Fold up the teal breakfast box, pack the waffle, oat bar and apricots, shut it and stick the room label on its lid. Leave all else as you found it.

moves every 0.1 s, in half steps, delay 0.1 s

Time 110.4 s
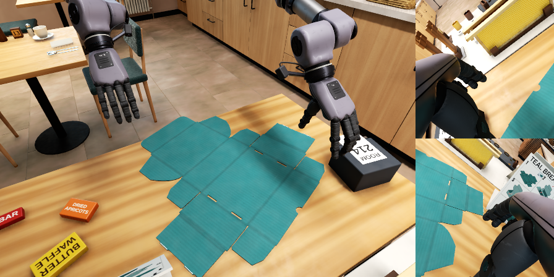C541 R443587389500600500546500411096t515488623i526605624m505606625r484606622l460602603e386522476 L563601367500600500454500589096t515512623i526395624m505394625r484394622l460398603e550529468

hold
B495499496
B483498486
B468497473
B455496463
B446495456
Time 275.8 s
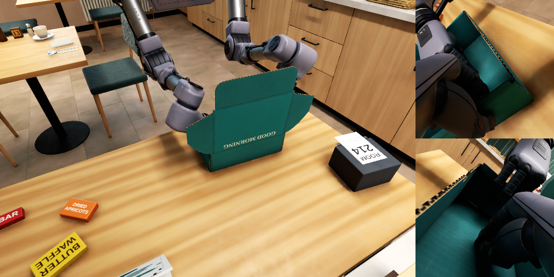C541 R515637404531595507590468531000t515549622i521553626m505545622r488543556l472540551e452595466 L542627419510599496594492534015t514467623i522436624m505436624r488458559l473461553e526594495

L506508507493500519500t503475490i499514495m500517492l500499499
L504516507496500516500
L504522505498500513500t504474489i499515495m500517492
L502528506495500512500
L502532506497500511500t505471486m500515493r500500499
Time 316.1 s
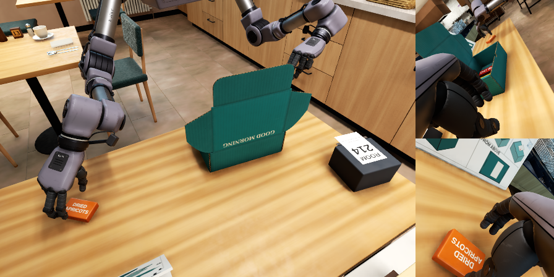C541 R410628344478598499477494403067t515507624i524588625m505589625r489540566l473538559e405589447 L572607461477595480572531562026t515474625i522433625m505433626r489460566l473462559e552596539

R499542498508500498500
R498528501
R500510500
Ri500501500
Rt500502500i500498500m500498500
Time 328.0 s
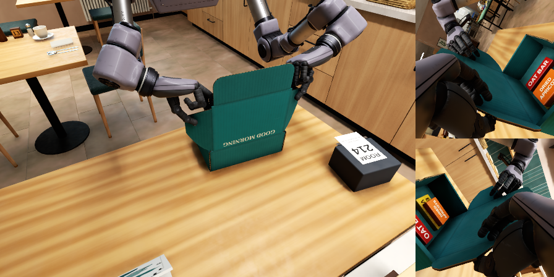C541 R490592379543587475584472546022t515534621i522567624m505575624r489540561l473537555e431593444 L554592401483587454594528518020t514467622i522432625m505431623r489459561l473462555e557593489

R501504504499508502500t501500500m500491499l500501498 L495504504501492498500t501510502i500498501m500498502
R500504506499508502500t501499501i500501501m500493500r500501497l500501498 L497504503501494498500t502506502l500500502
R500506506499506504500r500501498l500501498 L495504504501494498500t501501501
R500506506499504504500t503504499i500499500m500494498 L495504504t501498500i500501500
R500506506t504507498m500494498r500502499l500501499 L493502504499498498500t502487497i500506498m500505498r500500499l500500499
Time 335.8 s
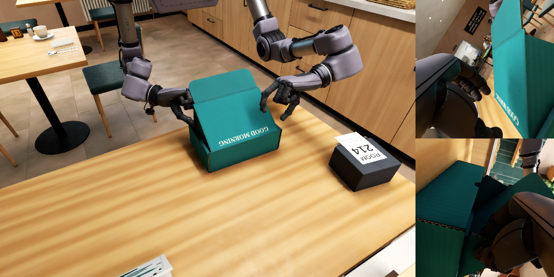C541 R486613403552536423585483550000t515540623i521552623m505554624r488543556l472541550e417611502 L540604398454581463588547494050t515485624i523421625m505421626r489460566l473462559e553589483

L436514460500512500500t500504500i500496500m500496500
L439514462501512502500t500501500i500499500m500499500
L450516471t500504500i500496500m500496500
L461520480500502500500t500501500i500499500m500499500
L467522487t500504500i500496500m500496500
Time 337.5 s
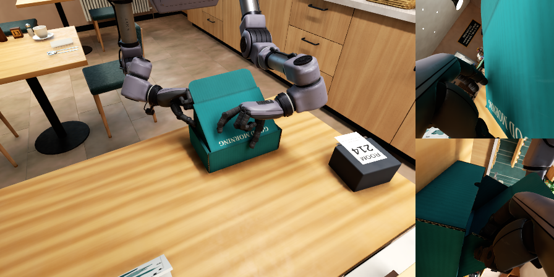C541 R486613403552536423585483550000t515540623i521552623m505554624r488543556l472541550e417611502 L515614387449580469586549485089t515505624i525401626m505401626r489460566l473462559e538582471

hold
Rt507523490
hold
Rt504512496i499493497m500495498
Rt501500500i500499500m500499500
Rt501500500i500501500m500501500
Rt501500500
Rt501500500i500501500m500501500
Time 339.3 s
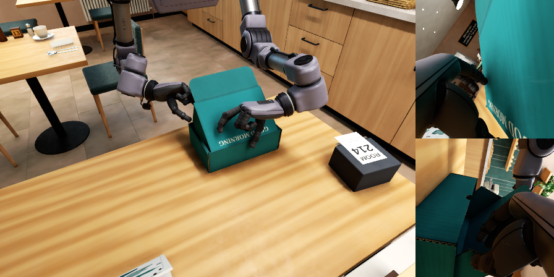C541 R482611411557540428582478553019t515530624i522563625m505564625r489540565l473538559e406610505 L515614387449580469586549485090t515505624i525399625m505401626r489460566l473462559e538582471

R428472484525496507500t500497500i500503500m500502500 L501528504
R439476483529496506500t500497500m500503500 L502530506i500504501
R462482499538490501500t500494500i501505500m500505500 L502532508499502498500
R481486512543488498500t500496500 L502526508i499506501
R488488516545486497500
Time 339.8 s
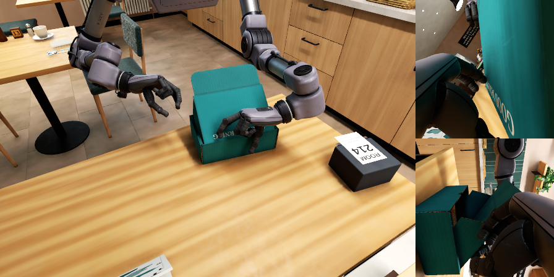C541 R467605411559559445580468551028t515525624i522568625m505569625r489540566l473538559e372594488 L515621388448580469586549484092t515506624i526396624m505401626r489460566l473462559e539582471

R486490517543486498500 Li499511503
R486490517543486498500 Li499513503
R511492522543484496500 Li499514503
R553500532539482493500 Li498516503
R585508542538480489500 L502512508501502496500i498516503
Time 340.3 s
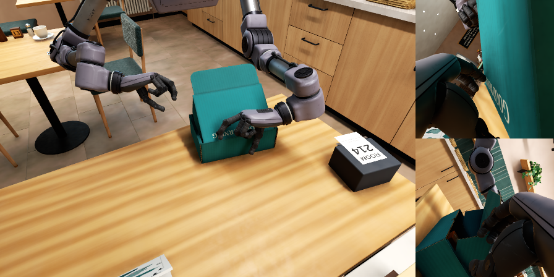C541 R465603416565573480573447543033t515523624i523571625m505571625r489540566l473538559e368588477 L515621388448579469585550484092t515505624i526395624m505401626r489460566l473462559e539582471

R597510544536478489500 Li498516503
R593510541529480492500 Li499513503
R597510538519480494500
R598514534512482499500 Li500502501
R599514531504484501500 Li500498500
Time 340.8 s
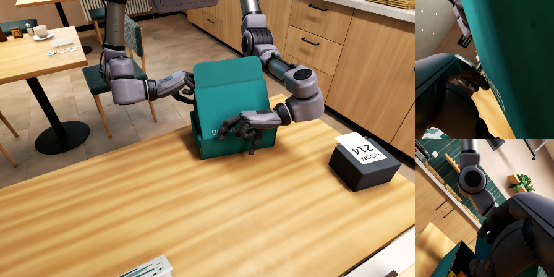C541 R489605428572568514560429538033t515523624i523571625m505571625r489540566l473538559e408609480 L515623389448580470586549484084t515505624i524412627m505401626r489460566l473462559e539582471

R576524525500488500500 Li500495499
R535542513 Li501494498
R502554506498502499500 Li501493498
R492560507495508497500 Li501491498
R495564512494510493500 Li501487498
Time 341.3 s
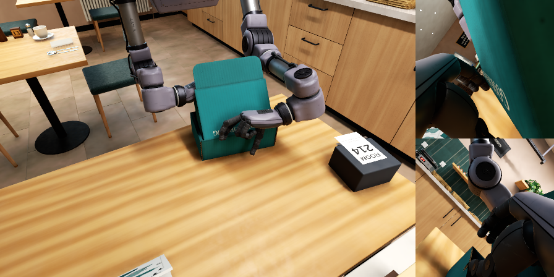C541 R504613434571568519556429542033t515523624i523571625m505571625r489540566l473538559e431611486 L516622388449580470586548484084t515506624i524412627m505401626r489460566l473462559e539582471

R494572516493514490500t500491502 Li501485498
R495574510492516488500t498483503 Li501485497
R499562498492514488500t498490501 L495502506i501486497
R503544489493510492500 Li501489497
R500536494t495491501r500499501
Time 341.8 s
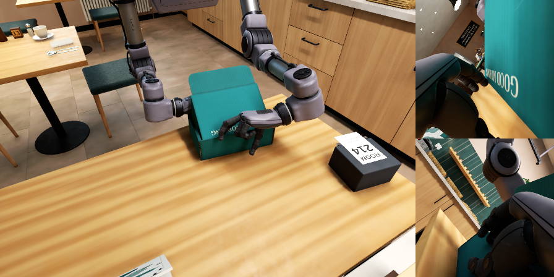C541 R504627435578563502557429542032t519525624i523571625m505572625r489541565l473538559e427612497 L516623388449581470586549484090t515506624i525401625m505401626r489460566l473462559e539582471

Rt493490501 Li500498499
R501526502505498488500t492490500r500499500 Li500502501
Rt491489500 Li500503501
Rt490489500m500498500r500498501 Li500505502
Rt489488500 Li499506502
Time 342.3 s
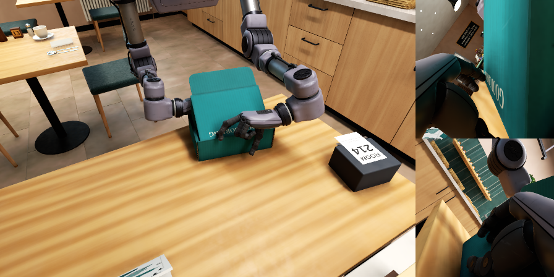C541 R504629434575566497561433542032t520525624i523571625m505573625r489541566l473538559e428612498 L516623388449580470586549484093t515505624i526393624m505401626r489460566l473462559e539582471

Rt489487500 Li499507502
R501518502t488487500m500498500r500499500 Li499507502
R501512502t488486500 Li499508501
R501508498504494486500t487486500m500498499 L501498502i499508501
R500508485502490487500t487486499r500499499 L501490502i499509501
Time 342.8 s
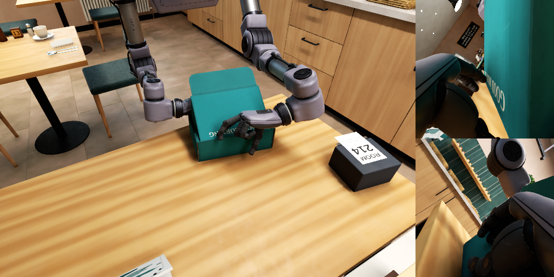C541 R504629434575566498560432542032t518525624i523571625m505571626r489540567l473538559e428612498 L516622388448580470586549484091t515505624i526396624m505401626r489460566l473462559e539582471

R501510475503488489500t487487499 L502486501
R499512469503486489500t486487499m500501500 L502484499i500505501
R499512467501486489500r500500499 L500482500i500502501
R497512470502484491500t485487499 L500482500i500500501
R498512471503484491500 L498482501i500498500
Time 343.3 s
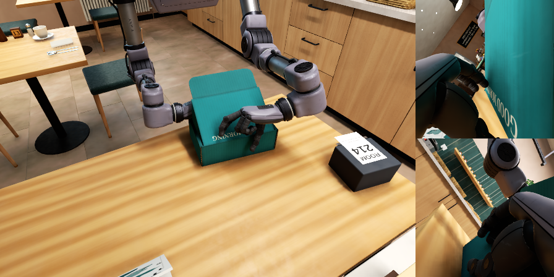C541 R504628430576565504556431546033t517523625i523571625m505571625r489539567l473538559e427611489 L516618388449580470586549484087t515506624i525406626m505401626r489460566l473462559e538582471

R498512471503484491500t485488498r500500499 L498482501i500497500
R481500487503486491500t485488498 L500486500i500496500
R453480510 L499492498i500497500
R428460517r500500499 Li500499500
R411452503t491497499r500501499
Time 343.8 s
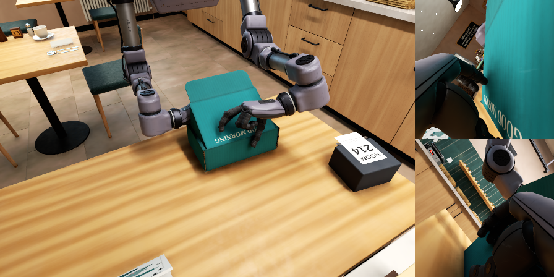C541 R500627427576564513551430549041t511515624i523571625m505571625r489539566l473538559e424610480 L516614388449581470586549484090t515506624i525399626m505401626r489460566l473462559e538583471

R411454482t491500499 Li500503500
R412458472t501505500r500501500
R414454469496506501500t510509501r500500501
R421448471492518509500t511508501
R430442475490530515500t508506501
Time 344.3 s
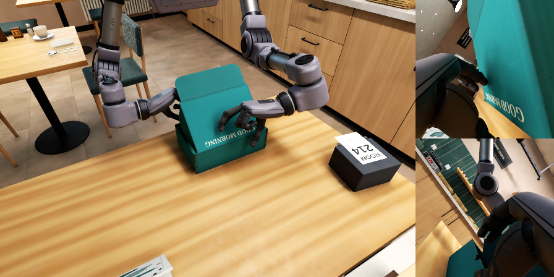C541 R476615423577563512550429550040t507516624i523571625m505571625r489540565l473538559e395604475 L516614388449581470586549484089t515505624i525402625m505401626r489460566l473462559e538583471

R437438479487536520500
R456454486491528517500
R481478493496514507500
R499494498498506501500
L504500501
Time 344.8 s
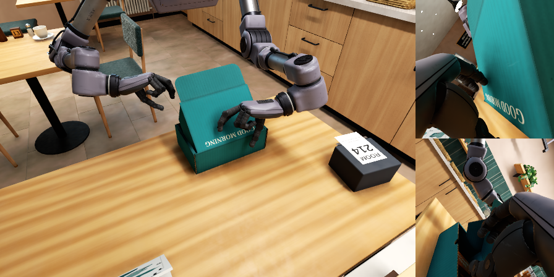C541 R462603417567573489570442541034t515522625i523571625m505571625r489540566l473538559e367586474 L515614388449580470586549484089t515505624i525401625m505401626r489460566l473462559e538582471

hold
R487500498500498500500
R470498490501496504500
R458496485500494506500 L497506503500498500500
R456496484500492506500 L492516509500496500500
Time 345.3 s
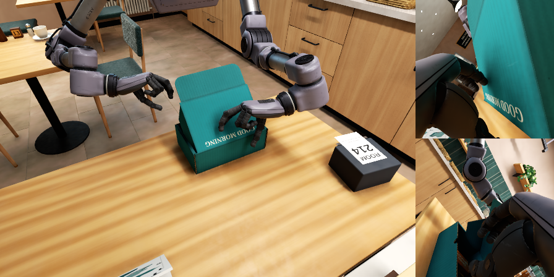C541 R460602417567574490570442541034t515522625i523571625m505571625r489540566l473538559e364583473 L516614388449581470586548484089t515505624i525401625m505401626r489460566l473462559e538582471

R466498489501494504500 L492524515500496500500
R482500495 L492530517500496500500
L494534516
L493536512
L495530510i499506502
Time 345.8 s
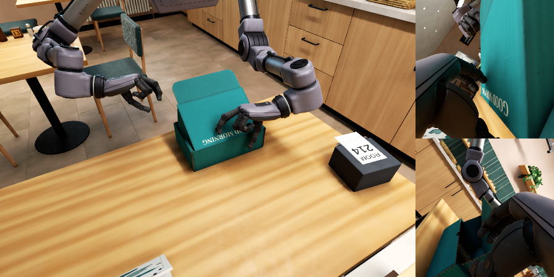C541 R453602414565576492570444544034t515522625i523571625m505571625r489540566l473538559e360576470 L515619391449580468586549487091t515505624i526397624m505401626r489460566l473462559e536587475

Li499507502
Li499508502
Li499509502
L499510502i499509502
Li499510502
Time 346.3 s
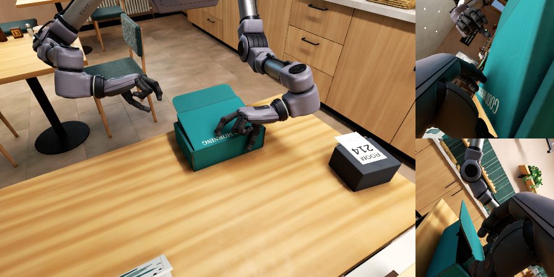C541 R453602414565576492570444544034t515522625i523571625m505571625r489540566l473538559e360576470 L514622391449580468586550487091t515505624i526397624m505401626r489460566l473462559e536588476

Li499510503
Li499511503
Li499512503
R499502504 Li499512502
Li499512502
Li499512502
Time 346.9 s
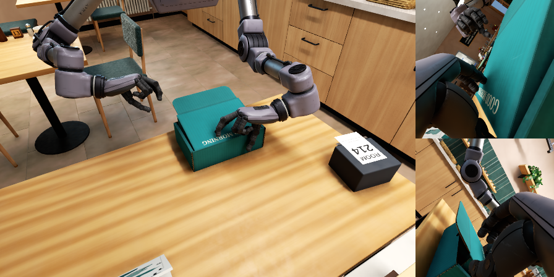C541 R453602415565576492570444544034t515522625i523571625m505571625r489540566l473538559e359576470 L514622392448580468586550486090t515505624i525399625m505401626r489460566l473462559e536588476

Li499512502
hold
R506500505502498499500 Li499513502
R536500525511494495500
R570500546520490490500
R589500555526490488500 Li499512501
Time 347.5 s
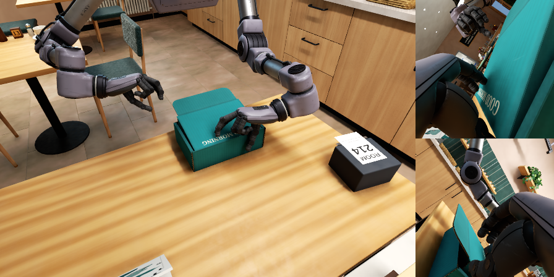C541 R455602417566575496569442543034t515522625i523571625m505571625r489540566l473538559e362580471 L513622392448580468585550486089t515505624i525400625m505401626r489460566l473462559e536588476

R591502554524488489500
R594504549519486492500
R597508544511486495500
R601510539506486498500 Li499512502
R593516533502486499500
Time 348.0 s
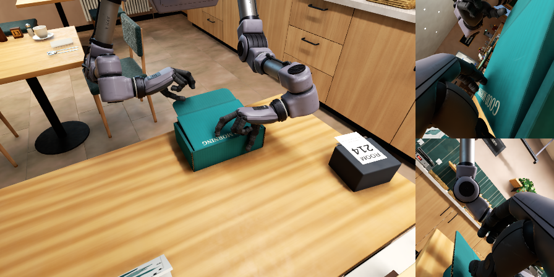C541 R480603431571568517558429539034t515522625i523571625m505571625r489540566l473538559e394604479 L514622392448580468586550486089t515505624i525401625m505401626r489460566l473462559e536588476

R560528520500490500500
R519544507
R496552501500502500500 L496508507i499511502
R495552504498504499500 L495506512501502498500
R497552509494508495500 L498504513
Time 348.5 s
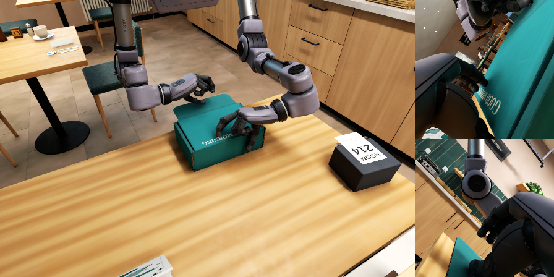C541 R493612436570567523555428542033t515523625i523571625m505571625r489540566l473538559e417611485 L514622392449580468586549486087t515505624i525405626m505401626r489460566l473462559e536588477

R496554514492512494500 L498506513499504498500i500504501
R494558521489514493500t500492501 L498508513i500502501
R495558518487516491500t501488501 Li500501501
R499554504487516491500t500486502 L500508508501500498500i500499500
R502552493489516493500t500486502 L500508506t501500500i500499500
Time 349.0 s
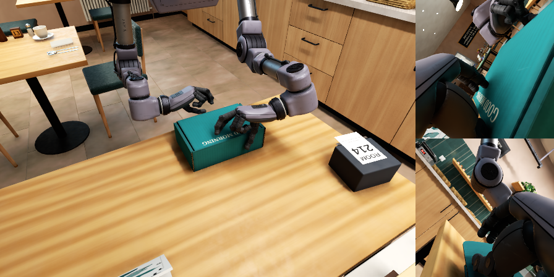C541 R492625438576564510555428542026t516530623i523571625m505571625r489540566l473538559e413611494 L513622393448580469586550485086t514505624i525407627m505401626r489460566l473462559e535589477

R502534493494510495500t499485502 Li500498499
Rt498488501 Li500498499
Rt498495500 Lt502501500i500498499
Rt499506500i500498500 Li500498500
Rt500511498i500496499m500497499r500500498l500500499 L499504504i500498500
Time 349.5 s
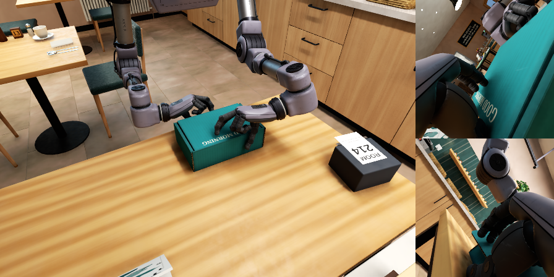C541 R492631437579561501555428542041t515516625i523571625m505572625r489540566l473538559e412611497 L513622394449580469586549485089t514506624i525403626m505401626r489460566l473462559e535589478

Rt500512498l500500498 L499488504t503500501
R501496498r500500497 L497472505
R504480493498504499500m500497500r500501498l500500498 L497462505
R507460488495506497500r500501498l500500498 L499464502t503497501
R508450485494508495500r500501498 L499476502t503496501
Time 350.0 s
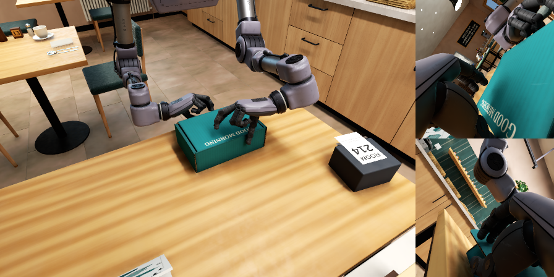C541 R493629436580561499555428542028t516527623i522567624m505571625r489541563l473538557e412611497 L513616394449580469586548485092t514509624i525401626m505401626r489460566l473462559e534590478

R508450483494508495500l500501498 Lt503495501
R509452481493508496500t499501500r500500498
R512454478493508496500t499500501i500501501m500499500r500500498l500501498 Lt504491502
R514456471493508496500t499498501 Lt505490502
R515462466493508496500t498498500i500502500m500499500r500500501l500499500 Lt506489502
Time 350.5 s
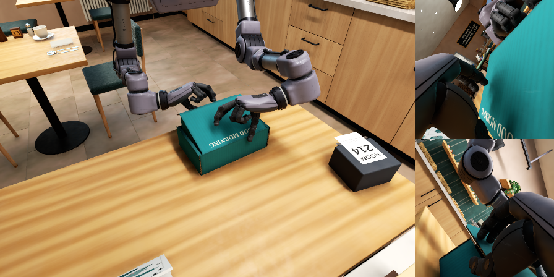C541 R495617432582557491555428542030t517525624i522568625m505572625r488541560l473539554e411611497 L513614394449580469586548485095t513511623i525401626m505401626r489460566l473462559e534590478

R519474459495508497500t498498500l500499501 Lt506488502
R520486456498506499500t498501500r500500502l500499502 Lt507488503
R516496468t498506499i500498500m500495499 L497510505t506489502
R506500484498502501500t498508499m500494499 L496520507i500501500
R501502496t499509498m500494499 L497522509
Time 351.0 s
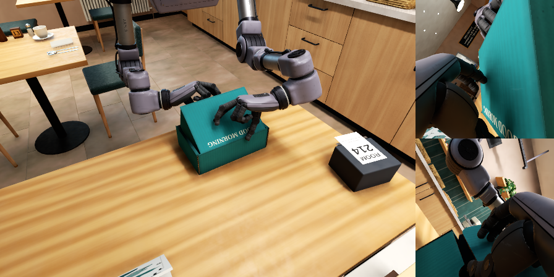C541 R499612424583555486555428542035t517521624i522568625m505574625r488541561l473538556e415611492 L513613393448580468586550485089t515503625i526397625m505401626r489460566l473462559e534589478

R499502498t499510498i500498500 L495526510t505495501i499506501
R500502500t499511498m500493499 L493528511t505497501i499508501
R498502501 L493530511t505498501i499510502
R498502501t499513497i500498499m500492498r500500499l500501499 L493532511t505499501i499512503
R498500501 L493532511t505499501i499514504
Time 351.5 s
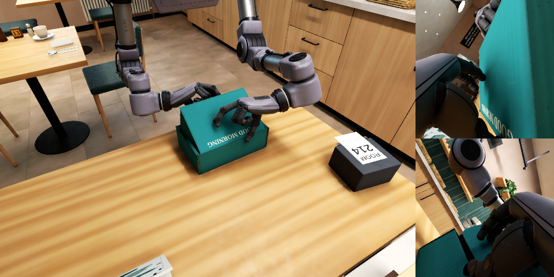C541 R498614424583555486555428543033t517522624i522566625m505574625r488541561l473538556e415611492 L514615393447579469585551485090t515502625i526393623m505401626r489460566l473462559e535589478

R498498501t499515496i500498499m500491498r500500498 L493530511t506499501i498517504
Lt506499501i498519505
Rt499517496i500498500m500490498l500500499 Lt506500501i498522505
Lt506499500i498523505
Rt499518496i500498500m500490498r500501499l500500498 Lt504499501i498518505
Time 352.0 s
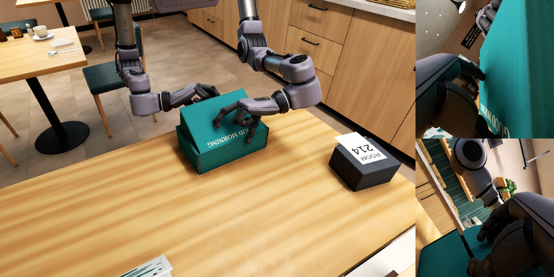C541 R498615425582555486555428542029t518524624i522563624m505573625r488541559l473539554e415611493 L514616394447579469585551485095t514506625i526392623m505401626r489460566l473462559e535589478

Rt499518495i500498499m500489497 Lt502491502i499514504m500504500r500500499l500500499
Rt499521494i500496499m500488497r500501499 L492526509t501482503i499517504m500508500r500500497l500500497
Rt496495501i501508502m500501502r500498507l501498506 L491514505500496494500t502475503i499518504m500511500
R501492498500500500500t495494501m500502502 L492502500500494494500t503480502r500500497l500500498
R509486495500494500500t495494501m500503503l500499505 L494494495500492494500t504489500i499516503m500501500r500500497l500500498
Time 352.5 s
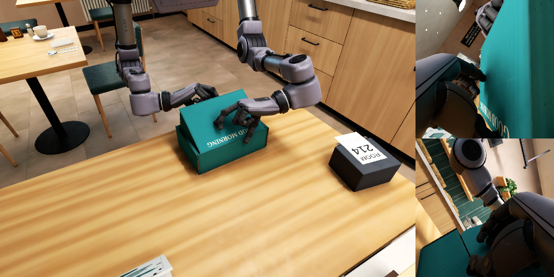C541 R498614425582555486555428542023t518527624i522565624m505566624r489541562l473537556e415611493 L514616393448579468585550487076t511495626i526396624m505411626r489460563l473462557e535590478

R519482492500488500500t495496500m500504502r500500502 L498488494499492496500t504497499l500500498
R527486486500490500500m500503501l500501501 L501490496499494496500t503502499i500505500m500497500r500500497l500500498
R529494485m500500499 Lt502506500i500497500m500494500l500499498
R519498488t498500500 Lt503505500i501494499m500494500r500499498
Rt498501500l500500502 Lt503505500i501493499m500495500r500498500
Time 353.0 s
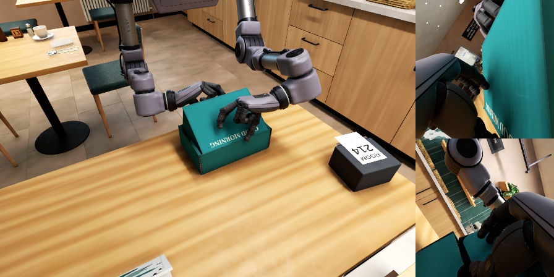C541 R503612423583555490553428545033t514522624i522569625m505570626r489540566l473538558e421611488 L514613392451580465587549490075t511498625i525409627m505407626r489460559l473462554e534590478

L497506505502500499500t504504500m500497500r500499501l500500501
Rt499501500l500500502 Lm500498500r500500503l500500502
Rt500501500i500498500m500499500 L499508504t504503500i500497500m500498500r500501503l500500503
R504502499t501505500l500500501 L502512506t504503500r500501503
R502504501t502512498i500495499m500495499r500500498l500500499 L502518506l500501502
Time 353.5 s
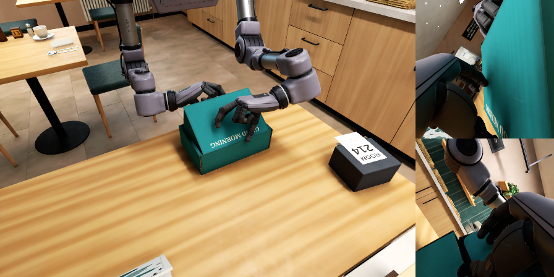C541 R503612423583555489553429545031t514523625i522568625m505569625r489540566l473538559e422611488 L514613391451580465587549491083t511501625i525404626m505402626r489459561l473461556e534590478

R502504501t502520494i499492497m500492497r500500497l500500498 L499520504t504500500m500501500r500500502
R502504501t501521494i499492498m500492497r500500497l500500498 L497522505t504494501i500504500m500503500r500500499l500500499
R502502499t501523492i499492498m500493497r500500497l500500498 L497524505t504489501i500507501m500505500r500500497l500500498
R500502500t500518494i500497499m500497499r500500497l500501498 L495528506t503492501l500500498
R501500502t500519493i500497499m500497499r500500497l500501498 L495530506t503497501i499507502m500501500r500500497l500500498
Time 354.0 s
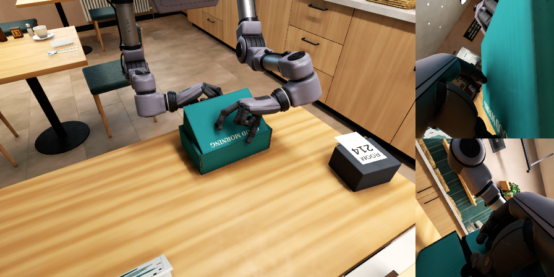C541 R503613424583555489554429546012t518532623i521558623m505560622r489540562l473539556e422611489 L515615391450579465586550491082t512499625i526397624m505406626r489460561l473462555e535590478

R501500502t500519492i500498499r500500497l500501498 L493532506t503501500i499508502m500498500r500499498l500499498
Rm500497499r500501497l500501498 Lt503503500i499508502m500497500
Rt500516494i500495499m500493499l500501498 Lt503504500m500497500r500499501l500499500
Ri499493499r500501498l500501498 Lt504504500i499508502r500500502l500500501
Ri499492498m500494499r500501498 Lm500498500r500501503l500501502
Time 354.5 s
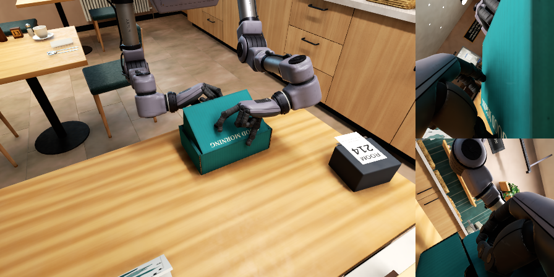C541 R503614424583555490553428545000t517548618i521557623m505556621r488541558l472540552e422611490 L515616391450579466586551491086t511500625i526394624m505403626r488459559l473461554e535590478

Rt499484506i500504502m500506504r500499509l501497508 Ll500501502
Rt499485506m500509505l501497510 L493520506t504501500m500500499
Rt499486505m500510505l501498510 Lt504498500i499509502m500502499
Ri500502501m500507503 Lm500502500r500499499l500499499
Rm500502501l500500505 Lt504500500i499508502m500500501
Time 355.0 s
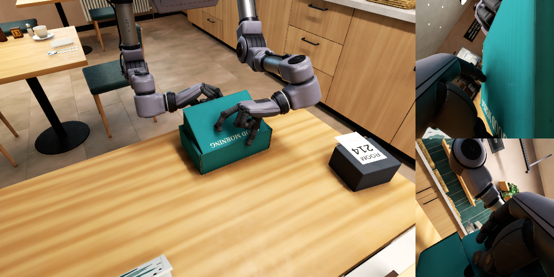C541 R502614424583555489553428545013t516535624i522561625m505564626r489540566l473537559e421611490 L514616391450579466586550490086t510501625i526395624m505403625r489460562l473462556e535590478

R501500502500500500500t499497501m500498499l500501504 L501500502500500500500
Rm500497499
Rm500497499l500500502
Rl500501499
Rt498498500m500499499l500501498
